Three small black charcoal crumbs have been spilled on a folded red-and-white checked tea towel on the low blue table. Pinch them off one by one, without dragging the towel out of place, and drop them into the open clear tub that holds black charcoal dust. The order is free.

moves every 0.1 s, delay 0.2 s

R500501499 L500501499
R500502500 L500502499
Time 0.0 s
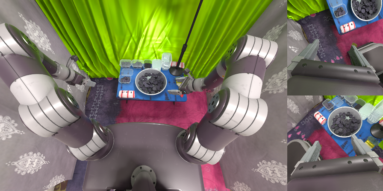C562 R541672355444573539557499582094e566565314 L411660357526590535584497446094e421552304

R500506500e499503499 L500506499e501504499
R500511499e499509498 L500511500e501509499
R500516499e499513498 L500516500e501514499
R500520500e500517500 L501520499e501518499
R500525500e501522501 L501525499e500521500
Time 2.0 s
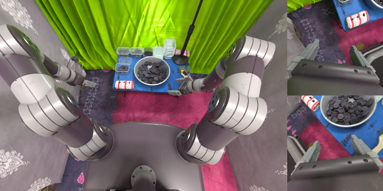C563 R542674354445573540558499582094e567565314 L412662357526590535584497445094e420552305

R500523499e500520499 L501523499e501520499
R500522499e500520499 L501522499e501520499
R500519500e499517498 L500519500e501518498
R500515500e498513496 L500515500e503515496
R500510500e499508497 L500509500e502509497
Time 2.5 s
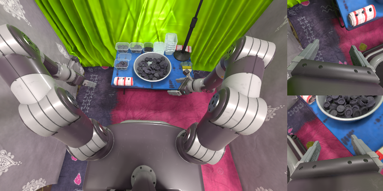C563 R547672353445573540558499581094e571563312 L416660356526590534583497445094e425551304

L500504499
hold
hold
hold
L511494510499502501460
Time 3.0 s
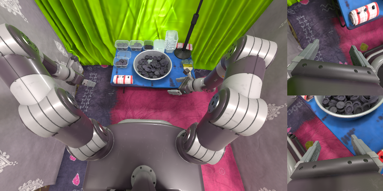C563 R545671353445573541559499581094e569564311 L415659357527590534583497444094e423552304

L523488520499504503460
L530487526498505504460
L530489527498505504467
L525499522498504503500
L517508515499503502500
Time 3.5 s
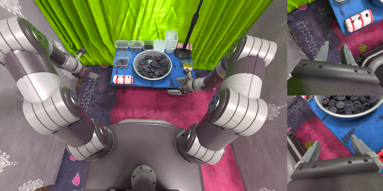C563 R545672353445573541559499581094e569564311 L424654366524592530580499440025e429549307

L509509507500502501500
hold
hold
hold
hold
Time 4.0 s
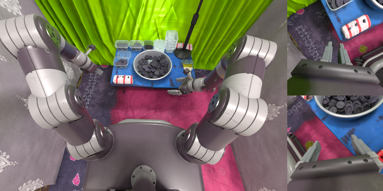C563 R545671353445573541559499581094e569564311 L431656371523593528577500437021e434551312

hold
L499501499
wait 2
L500501500
hold
L503502500500501500500
L520505504500504500500
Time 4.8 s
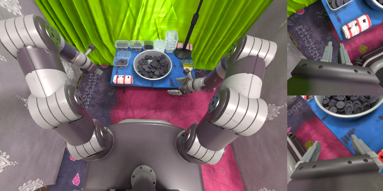C563 R545672353445573541559499581094e569564311 L431656371523593528577500437021e434551312

L537509509500507500500
L545511510500508500500
L546513510500509500500
L545517510500509499500
L542519510500508499500
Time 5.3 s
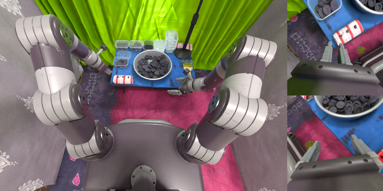C563 R545672353445573541559499581094e569564311 L446660375525594525570500429021e440553316

L535519507500507500500
L526516505501506500500
L514510503
L505504501
hold
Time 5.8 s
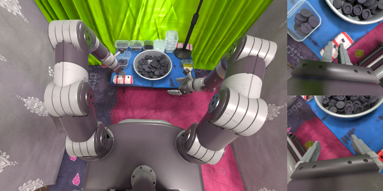C563 R545672353445573541559499581094e569564311 L465669379528594521560500420021e449560324

L500500500
hold
hold
L500513499
L501525498
L501525498
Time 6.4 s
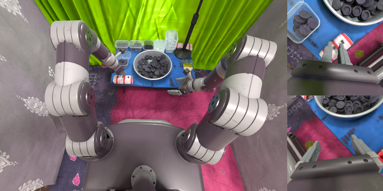C563 R545672353445573541559499581094e569564311 L465670379528593522560500420021e450561324

L500516500
L499508500
hold
hold
hold
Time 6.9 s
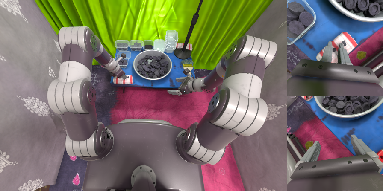C563 R545672353445573541559499581094e569564311 L465679379528593522560500420021e450567328

L500500499500500499497
hold
hold
L500501500500500500497
hold
